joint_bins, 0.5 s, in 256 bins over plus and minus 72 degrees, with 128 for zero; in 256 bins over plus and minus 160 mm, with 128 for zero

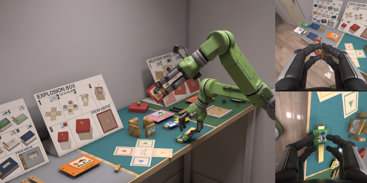R joints -13 -30 64 70 18 -99 60, 517 -150 57, 40 -13 -91, 87 -27 42, 28, tips 18 -23 146, 18 21 146, -18 21 146, -18 -21 146. L joints 7 -27 97 74 35 -114 119, 574 272 400, 76 14 -64, 7 -99 -14, 0, tips 19 6 146, 18 -6 145, -18 -6 145, -18 6 146. Torso joints 729. Base. Camera 385 1590 833, 20 -93 -32, -98 -20 -1

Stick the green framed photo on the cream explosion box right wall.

128 128 128 128 128 128 128 64 128 128 128 128 128 128 128 128 128 128 128 128 143 155 108 134 143 117 144 0 128 128 128 128 128 128 128 128 128 128 128 128 128 128 128 128
